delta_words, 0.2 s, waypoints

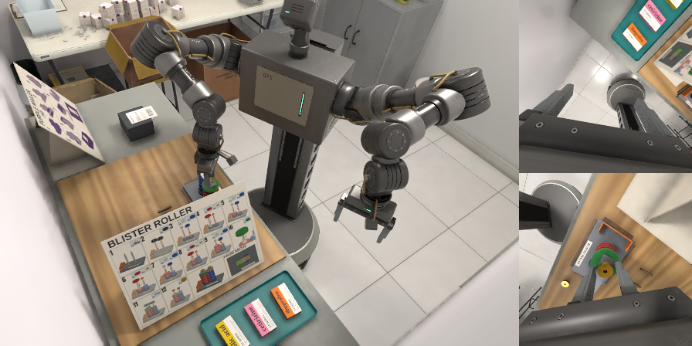R -98 941 795, 0 100 0, -19 0 -98, 36. L 320 775 513, 0 100 0, -86 0 50, 110. Base. Camera 1090, 6 75 66, 100 -8 0

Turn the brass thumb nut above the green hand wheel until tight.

R near 1 tipaway 0 close 36 L right 0
